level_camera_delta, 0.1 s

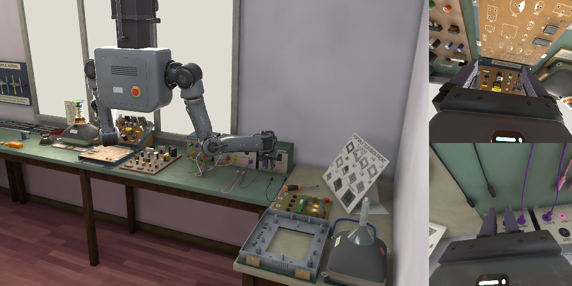R 305 807 1959, 15 92 36, -92 0 38, 21. L -635 703 2248, 16 92 36, -92 0 40, 94. Base. Camera 887, 0 33 95, 100 0 0

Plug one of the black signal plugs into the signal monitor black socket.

R507502477500499500500 L500500500 B500500500
